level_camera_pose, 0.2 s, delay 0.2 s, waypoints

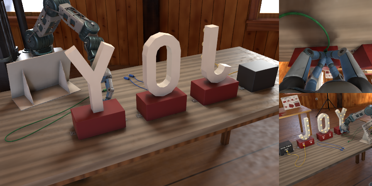R -166 539 942, 17 78 -60, 84 -43 -33, 4, tips 0 -13 155, 17 0 156, 0 9 157, -7 0 156. Base. Camera 599, -1 47 88, 100 3 0
R458635485517578440584457467004t500500500i500500500m500500500r500500500 B500500500

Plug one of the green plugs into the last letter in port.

R459634483518575437583454469000t500525483i461500469m500458462r540500463
